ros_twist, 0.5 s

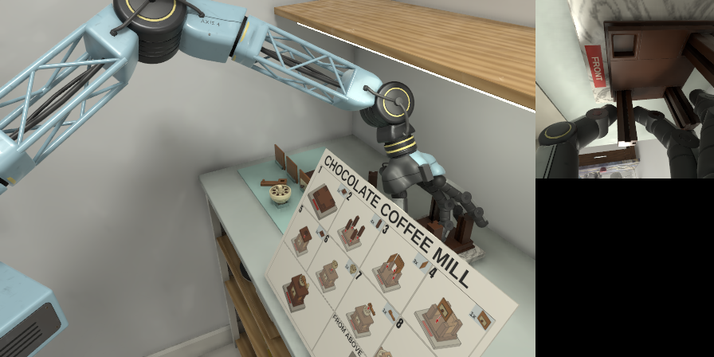R 694 -548 873, -20 -46 -87, 78 -61 14, 16, tips 0 -21 175, 30 95 176, 0 18 178, -30 95 176. Base. Camera -17 -640 1438, 71 47 -52, 51 -85 -8

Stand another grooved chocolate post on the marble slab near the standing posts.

twist: {linear: {x: 0.000, y: -0.001, z: -0.007}, angular: {x: 0.00, y: 0.00, z: 0.00}}
gripper: {position: 0.000}
thumb: {thumb_x: 0.000, thumb_y: 0.000, thumb_z: 0.000}
index: {index_x: 0.000, index_y: 0.000, index_z: 0.000}
middle: {middle_x: 0.000, middle_y: 0.000, middle_z: 0.000}
ring: {ring_x: 0.000, ring_y: 0.000, ring_z: 0.000}
cmd_vel: {linear: {x: 0.000, y: 0.000}, angular: {z: 0.000}}
